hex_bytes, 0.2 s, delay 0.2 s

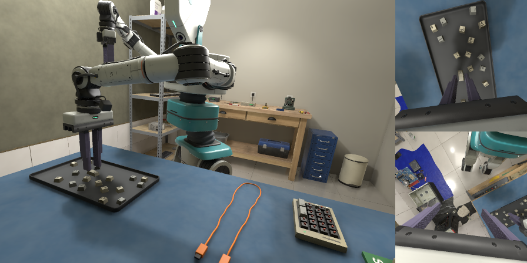R -416 -9 986, 0 100 0, 51 0 -86, 128. L -305 277 583, 0 100 0, -44 0 -90, 24. Camera 316, 2 25 97, 100 -8 0

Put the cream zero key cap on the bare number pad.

800800800800800800000805804843800800800D0F
